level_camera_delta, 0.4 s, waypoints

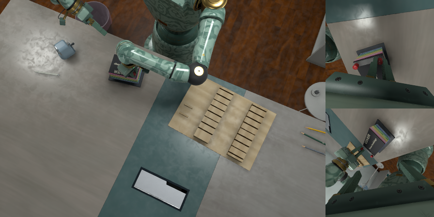R -300 1006 646, 58 77 -26, -45 58 68, 110. L -161 1125 483, 0 100 0, -71 0 -71, 14. Base. Camera 1991, -2 96 26, 100 2 0

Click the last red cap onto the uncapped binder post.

R500500500 L500508500500500500486 B500500500
